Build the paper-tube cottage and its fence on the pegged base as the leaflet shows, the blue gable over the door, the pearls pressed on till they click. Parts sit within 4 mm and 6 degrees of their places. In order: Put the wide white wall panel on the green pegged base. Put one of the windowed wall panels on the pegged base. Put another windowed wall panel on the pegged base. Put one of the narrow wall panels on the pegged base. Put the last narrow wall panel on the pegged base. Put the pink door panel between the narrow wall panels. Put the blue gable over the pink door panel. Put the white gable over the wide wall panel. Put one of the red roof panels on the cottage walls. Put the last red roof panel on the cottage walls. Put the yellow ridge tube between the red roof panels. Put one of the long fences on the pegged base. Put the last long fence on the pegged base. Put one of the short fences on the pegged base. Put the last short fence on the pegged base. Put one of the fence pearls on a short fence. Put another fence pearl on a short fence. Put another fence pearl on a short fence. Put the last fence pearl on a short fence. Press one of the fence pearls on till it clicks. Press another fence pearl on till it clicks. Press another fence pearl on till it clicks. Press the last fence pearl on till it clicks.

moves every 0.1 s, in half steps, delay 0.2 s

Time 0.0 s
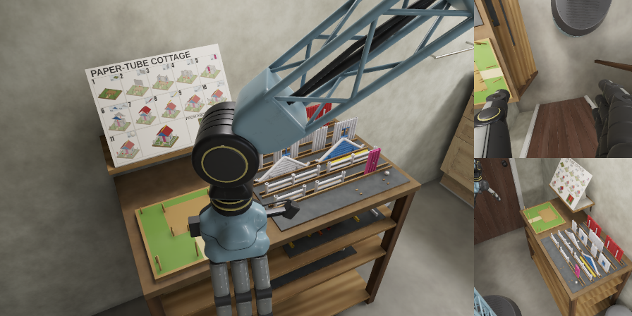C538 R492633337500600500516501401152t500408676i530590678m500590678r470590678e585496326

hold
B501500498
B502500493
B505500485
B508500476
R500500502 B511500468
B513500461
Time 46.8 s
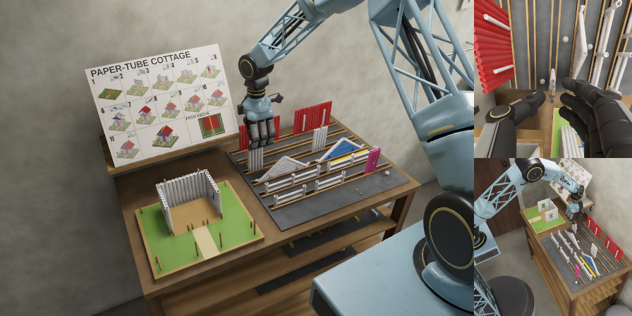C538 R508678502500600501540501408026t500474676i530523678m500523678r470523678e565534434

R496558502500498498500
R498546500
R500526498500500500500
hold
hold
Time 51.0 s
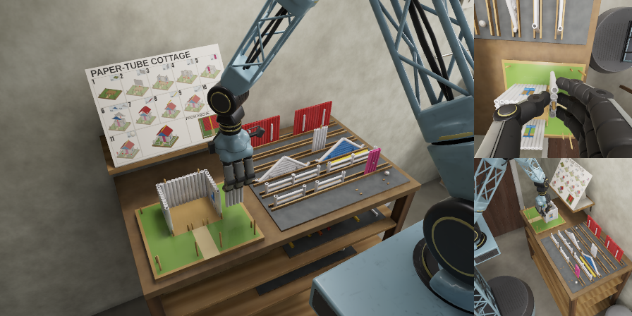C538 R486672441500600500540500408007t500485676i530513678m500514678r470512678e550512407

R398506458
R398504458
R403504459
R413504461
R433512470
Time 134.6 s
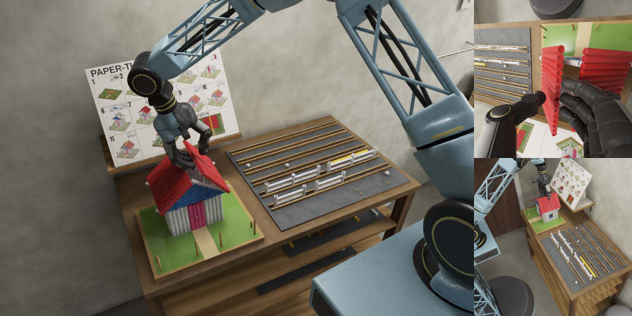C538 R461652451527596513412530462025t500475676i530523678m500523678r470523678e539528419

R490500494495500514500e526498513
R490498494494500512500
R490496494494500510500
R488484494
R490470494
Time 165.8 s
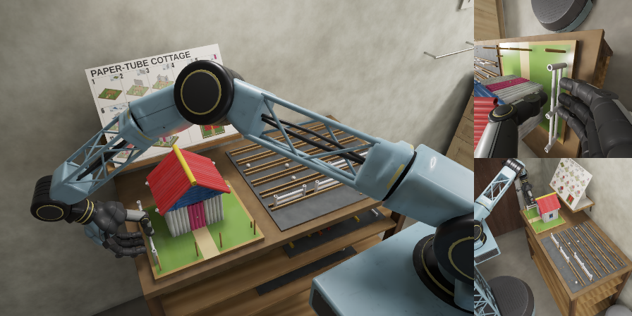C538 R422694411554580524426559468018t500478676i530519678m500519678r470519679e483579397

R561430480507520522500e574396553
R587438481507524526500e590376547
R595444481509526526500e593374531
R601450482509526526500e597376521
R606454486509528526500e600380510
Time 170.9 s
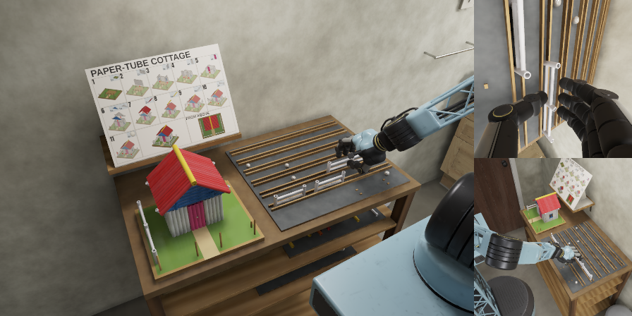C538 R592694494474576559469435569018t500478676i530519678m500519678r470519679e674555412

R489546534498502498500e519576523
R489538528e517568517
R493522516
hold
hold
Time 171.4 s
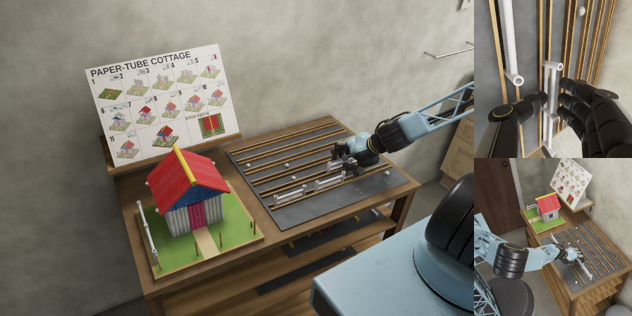C538 R590702500475577559469436570018t500478676i530519678m500519678r470519679e676567416

R500500498
Rt500501500i500499500m500499500r500497499
Rt500505500i500495500m500496500r500494499
hold
Rt500505500i500495500m500496500r500495500
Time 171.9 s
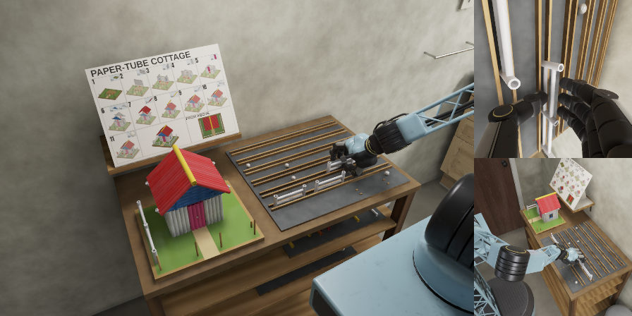C538 R590704501475577559469436570018t500478676i530519678m500519678r470519678e677569416

Rt500505500i500495500m500496500r500496500
Rt500505500i500495500m500496500r500496500
Rt500499500i500495500m500496500r500500501
Rt500499500i500500499m500495500r500501500
Rt500504499i500498499m500499500r500498499
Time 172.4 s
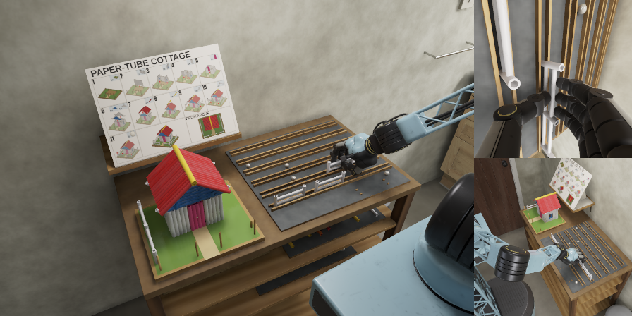C538 R590703501475577559469436570006t500484676i530513679m500513678r470513678e677569416

Rt500510497i500497498m500499499r500495498
Rt500514495i500494498m500497498r500493498
Ri500493498m500495498
R500496500r500493497
R498476500m500494497e511494486
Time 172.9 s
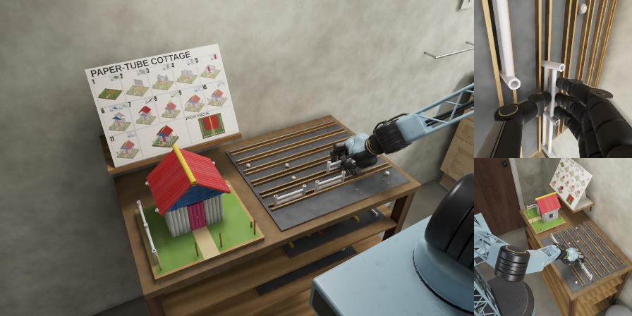C538 R590703501475577559469436570004t500485676i530513678m500513678r470512678e677569416

R494454498500498500500e521490473
R482446487500490500500i500493497e517480471
R463452475500480500500e509478478
R443462466500472502500e502478488
R432468458500466502500
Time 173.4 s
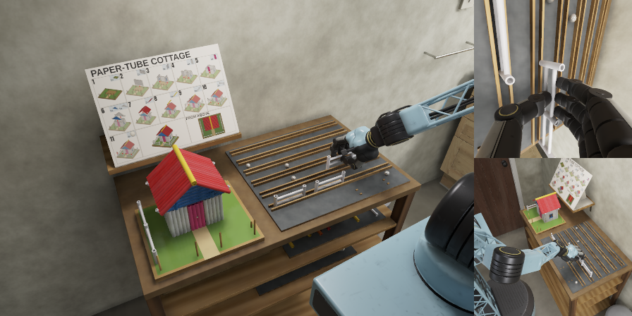C538 R587695499473577558466436569003t500486676i530512678m500512678r470512678e679567412

R426472455500462500500e482470505
R424474455502460500500
R422474453500460502500
R424474453500460502500
R422476455500462500500
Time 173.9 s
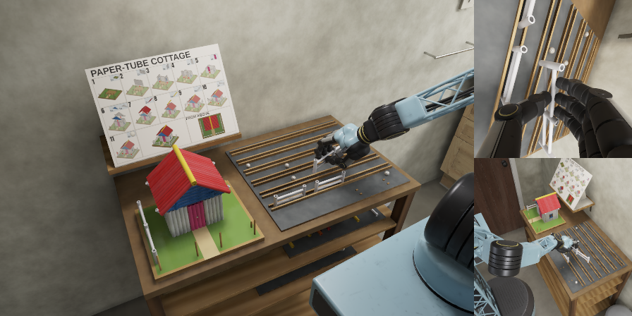C538 R571688489458577549449436557003t500486676i530512678m500512678r470512678e677561412

R424480455500462500500
R424484455498462502500
R424486455498460502500
R426490455500460500500
R426494457500462500500
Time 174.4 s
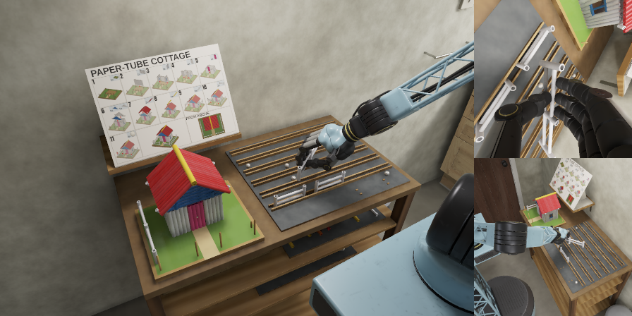C538 R549682476443576530432436535003t500486676i530512678m500512678r470512678e663548418

R426500457498462500500
R424502457498462500500
R424506457500462500500e403476535
R426508457500462500500e403484535
R426512457500462500500e399488536
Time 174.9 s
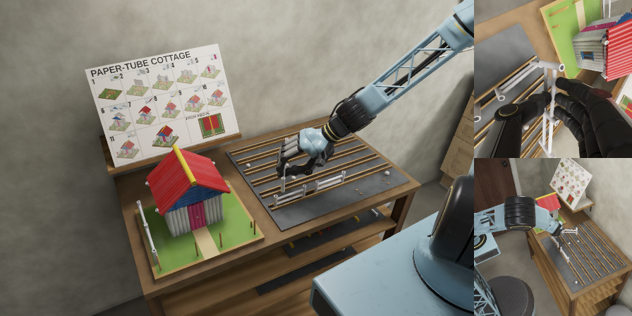C538 R530682465436577509424436510003t500486676i530512678m500512677r470512678e642539427

R426516457500462500500e391490534
R424518457500462500500e389494530
R426516459500462500500
R430516458500464500500e391498520
R437516464500468500500
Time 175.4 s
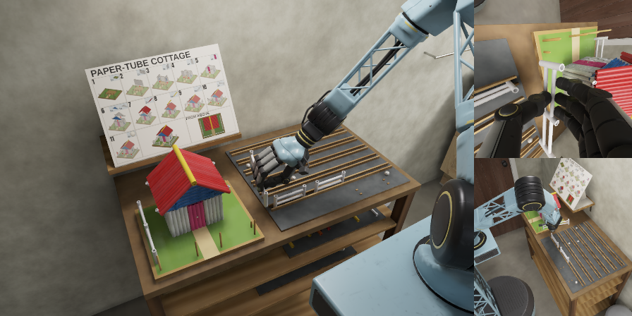C538 R510685453437576488425435484003t500486676i530512678m500512677r470512678e616537436

R447520472500478500500
R463524479500488500500
R482516491
R494506496
hold
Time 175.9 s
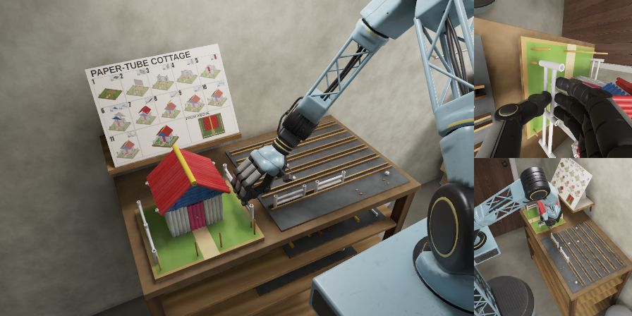C538 R497690446440576475430435469003t500486676i530512678m500512677r470512678e595539440

hold
hold
R500504502
R502510504498498500500
R502512504
R502512504
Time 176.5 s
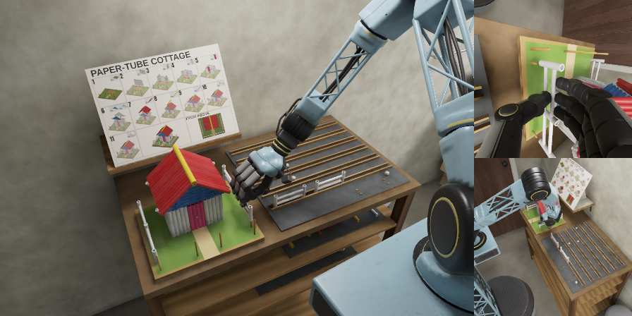C538 R497691445440576475430435469003t500486676i530512678m500512677r470512678e595540441

R502510504e494506504
R502512502500500502500e492508504
R500512502e494508506
R500512500e494510506
R500510500e494506504
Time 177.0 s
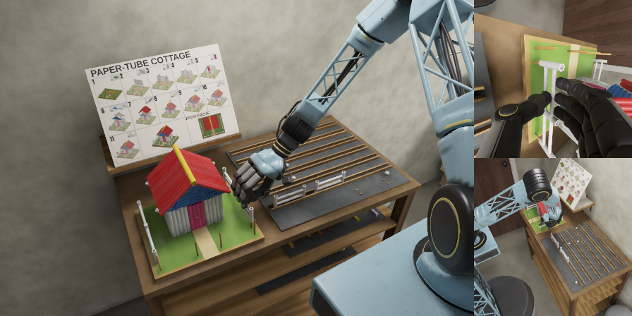C538 R497694446440576474431435469003t500486676i530512678m500512677r470512678e593542443

R498512498e496508504
R498512500e500512506
R500512500e502512508
R500512500e502512508
R500512500e500512506
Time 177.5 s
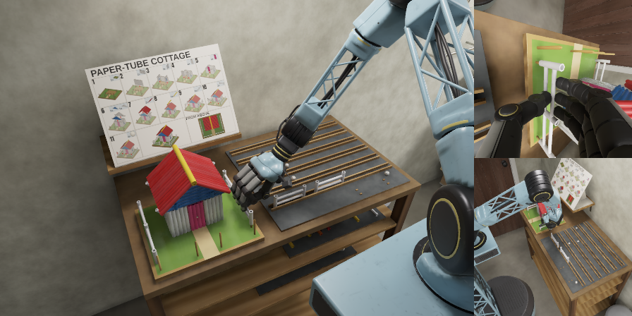C538 R497697446440576474431434469003t500486676i530512678m500512677r470512678e592545444

R500512500e500512506
R500512500e500510506
R500510500e502510506
R500510500e502510504
Re500506502
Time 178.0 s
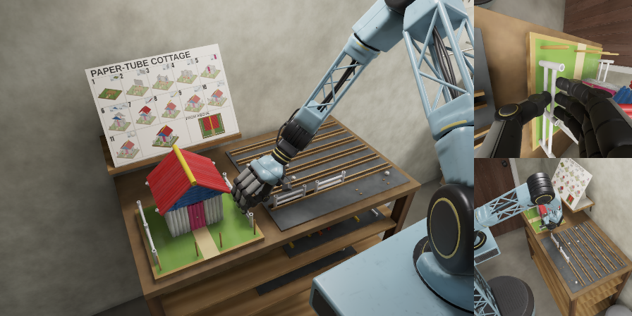C538 R497700447440575474431434469003t500486676i530512678m500512677r470512678e593548446

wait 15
R500500500
hold
hold
hold
Rt500509496i500494498m500496499
Rt500504498i500497499m500498499r500497499
Rt500499500i500501500m500501500r500501500
hold
Rt500499500i500501500m500501500r500501500
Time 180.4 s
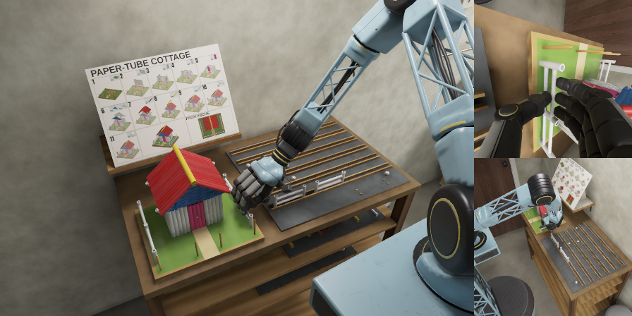C538 R497701447440576474431434469004t500486676i530513678m500513678r470512678e593549446

Rt500499500i500501500m500501500r500501500
Rt500498500i500502500m500502500r500502500
Rt500494500i500506500m500505500r500506500
Ri500505500m500505500r500505500
Rt500496500m500503500
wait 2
R502498500
R514484505
R532464513498502498500
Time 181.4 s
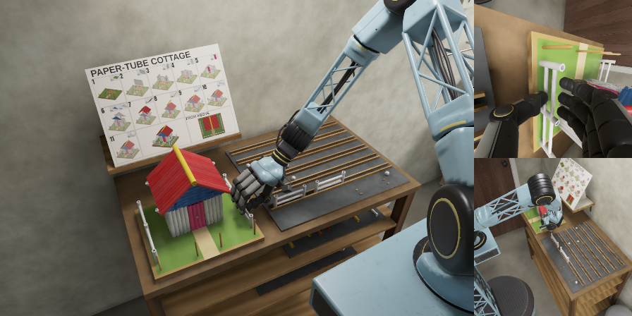C538 R497701447440576474431434469017t500479676i530520679m500519678r470519678e593549446

R551454518498512496500
R563456518498522494500e541442463
R561468516496530490500e547454466
R550480512496536488500e539462471
R534494507496538488500e531476479
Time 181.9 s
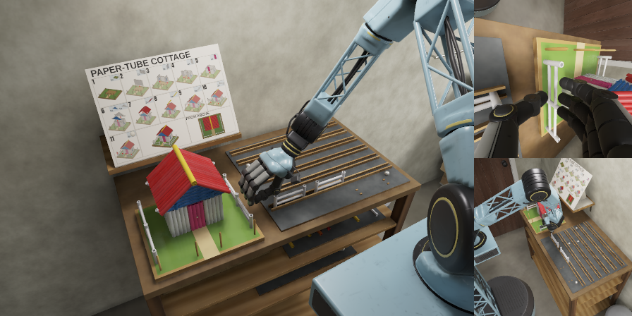C538 R506693450440577478427436475017t500479676i530520679m500519678r470519678e598539440

R528500505496538488500e529486485
R524502505496538488500e534492489
R524502505496538488500e538498493
R524502505496538488500e546504494
R524502505496538488500
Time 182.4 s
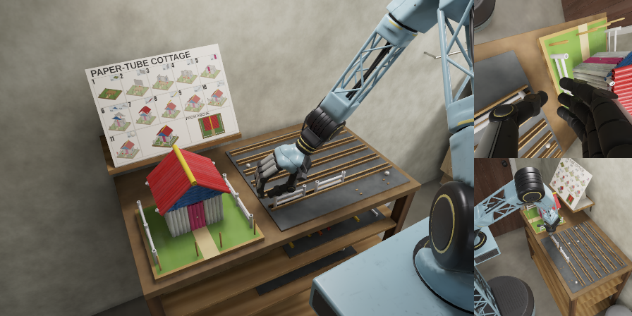C538 R515691452442581492418442500017t500479676i530520679m500519678r470520678e607533435

R524502505496538488500
R522502505496538488500
R522502505496538488500e566538506
R522502505498538488500e554534504
R522502505498538488500e536526505
